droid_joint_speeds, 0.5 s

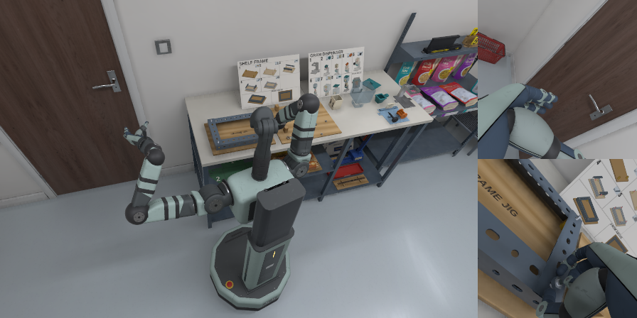R joints 167 13 -6 138 14 10 4, 424 -292 882, -1 1 -100, 95 -32 -1, 13, tips 14 22 90, 14 57 91, 5 36 62, -8 33 56. L joints 159 83 79 125 85 21 61, 463 396 1182, 92 -38 -5, -34 -88 34, 81, tips 13 10 103, 18 -89 104, 3 -89 105, -11 -90 102. Torso joints 599. Base. Camera -537 438 2081, 55 -31 -77, -45 -89 4

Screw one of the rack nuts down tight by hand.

[-0.13, 0.33, -0.63, -0.50, -1.25, -1.01, -2.17, 0.84, 0.000, 0.000, 0.000, 0.000, 0.000, 0.000, 0.000, 0.000, 0.000, 0.000, 0.000, 0.000, 0.00, 0.00, 0.00, 0.00, 0.00, 0.00, 0.00, 0.00, 0.000, 0.000, 0.000, 0.000, 0.000, 0.000, 0.000, 0.000, 0.000, 0.000, 0.000, 0.000, 0.001, 0.000, 0.000, 0.000]
